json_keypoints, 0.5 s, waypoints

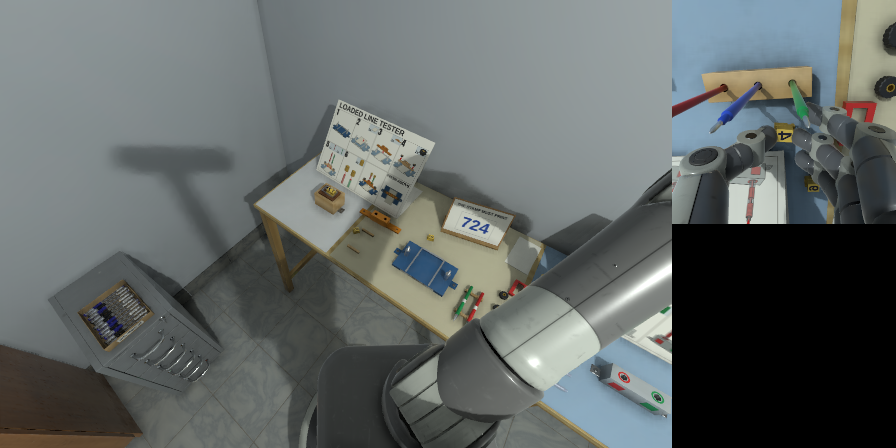R 313 -502 50, 0 0 -100, 72 69 0, 14, tips 0 -19 175, 30 25 179, 0 18 178, -30 25 179. Base. Camera 15 154 846, 61 -2 -79, -3 -100 0
{"arm": {"points": [313.5, -502.4, 170.3, 300.8, -513.9, 50.2, 325.6, -490.3, 50.3], "thumb": [0.0, -19.4, 174.9], "index": [30.3, 25.3, 178.7], "middle": [0.0, 18.2, 178.2], "ring": [-30.3, 25.1, 178.6]}, "base": [0.0, 0.0, 0.000]}

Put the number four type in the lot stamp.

{"arm": {"points": [339.8, -464.2, 229.4, 332.0, -470.9, 109.4, 346.9, -456.7, 109.4], "thumb": [0.0, -14.9, 173.1], "index": [30.3, 25.1, 178.7], "middle": [0.0, 11.9, 176.1], "ring": [-30.3, 24.9, 178.6]}, "base": [0.1, 0.0, 0.000]}
